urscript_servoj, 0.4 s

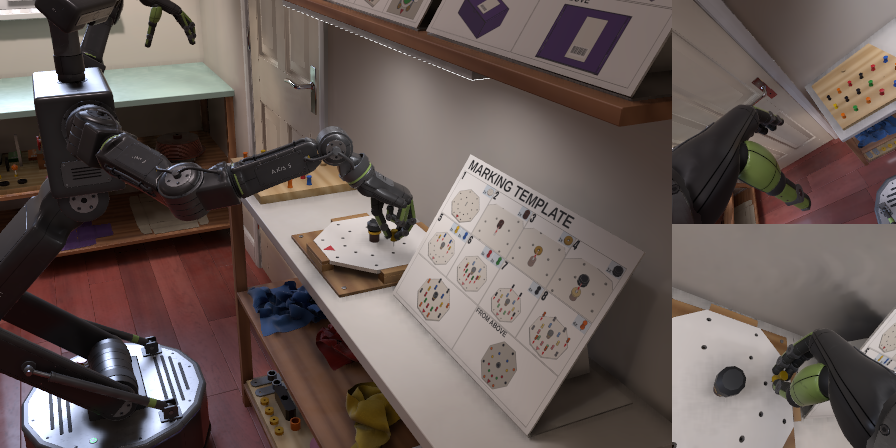R joints 68 65 -42 59 60 -68 8, 562 -625 80, 6 -4 -100, 92 -38 7, 3, tips 14 37 124, 24 56 125, 6 56 125, -10 43 56, -22 42 51. L joints 147 51 -79 119 114 -106 73, 288 174 343, 0 0 -100, -100 0 0, 96, tips 15 12 123, 21 -106 124, 4 -106 125, -13 -107 122, -28 -104 102. Torso joints 326. Base. Camera -25 -1737 685, 35 84 -42, 92 -38 0
servoj([1.1885, 1.1401, -0.7315, 1.0213, 1.0552, -1.1783, 0.1407]) # right
rq_move(246) # right
set_thumb([0.014, 0.037, 0.124]) # right
set_index([0.024, 0.056, 0.125]) # right
set_middle([0.006, 0.056, 0.125]) # right
set_ring([-0.010, 0.043, 0.056]) # right
set_little([-0.022, 0.042, 0.051]) # right
servoj([2.5569, 0.8839, -1.3779, 2.0722, 1.9936, -1.8536, 1.2710]) # left
rq_move(0) # left
set_thumb([0.015, 0.012, 0.123]) # left
set_index([0.021, -0.106, 0.124]) # left
set_middle([0.004, -0.106, 0.125]) # left
set_ring([-0.013, -0.107, 0.122]) # left
set_little([-0.028, -0.104, 0.102]) # left
set_torso([0.326])
set_base([0.000, 0.000, 0.0000])

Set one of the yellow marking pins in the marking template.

servoj([1.1613, 1.1432, -0.7318, 1.0280, 1.0543, -1.1520, 0.1528]) # right
rq_move(255) # right
set_thumb([0.016, 0.047, 0.121]) # right
set_index([0.023, 0.050, 0.123]) # right
set_middle([0.006, 0.052, 0.124]) # right
set_ring([-0.011, 0.043, 0.056]) # right
set_base([0.000, 0.000, -0.0002])
